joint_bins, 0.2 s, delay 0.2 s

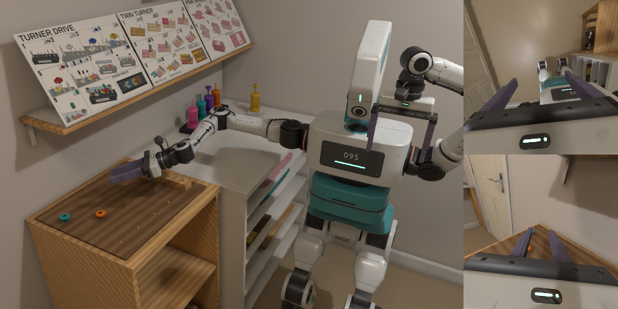R joints 87 94 -89 102 16 -62 -96, 499 -726 149, 58 -77 -26, -80 -61 0, 45. L joints 162 29 -107 91 -27 110 -117, 275 133 351, 0 0 -100, 0 -100 0, 128. Torso joints 243. Base. Camera 1354 172 876, -78 -40 -48, -46 89 0

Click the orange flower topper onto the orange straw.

119 120 124 116 118 137 142 90 128 128 128 128 128 128 128 255 128 128 128 128
